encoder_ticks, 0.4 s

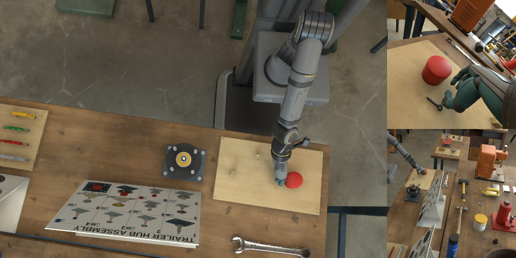R joints 38 10 30 130 48 8 -49, 470 -9 18, 1 15 -99, 100 -5 0, 8, tips 15 25 90, 15 54 91, 5 37 62. Torso joints 503. Base. Camera 606 -317 1172, -23 -1 -97, -8 100 1
2479,2159,2395,3523,2590,2141,1491,8,15,25,90,15,54,91,5,37,62,503,0,0,2048

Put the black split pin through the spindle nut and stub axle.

2330,2038,2282,3601,2190,2134,1911,8,15,25,90,14,54,91,5,37,62,503,0,0,2048
